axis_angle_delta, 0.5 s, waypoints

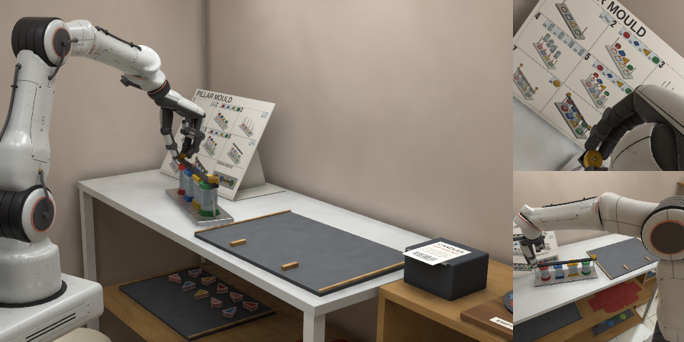R 703 64 926, 0 0 -100, 95 -32 0, 17, tips 19 47 176, 34 85 178, 9 86 178, -15 61 80, -31 59 72. Base. Camera -880 -1125 1350, 84 49 -24, 51 -86 0

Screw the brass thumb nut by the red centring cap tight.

position: 0.1 0.0 0.0; rotation: 0.00 0.03 -1.00 16.1; gripper: 0.0; thumb: 1.3 2.8 -0.9; index: -0.2 -1.1 -0.4; middle: -0.1 -1.5 -0.7; ring: 0.0 0.0 0.0; little: 0.1 0.0 0.0
base: 0.0 0.0 0.0
